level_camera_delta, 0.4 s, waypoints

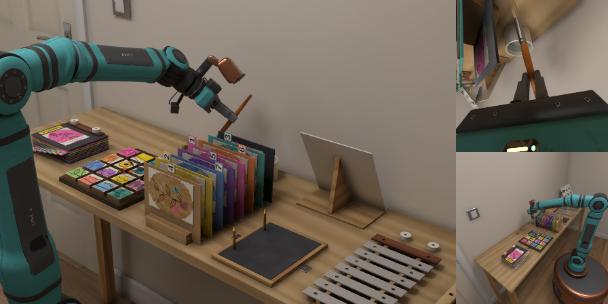R 9 637 1691, 73 67 13, -18 0 98, 12. Camera 817, 0 40 92, 100 0 0

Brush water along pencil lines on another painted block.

R368520520495471518488
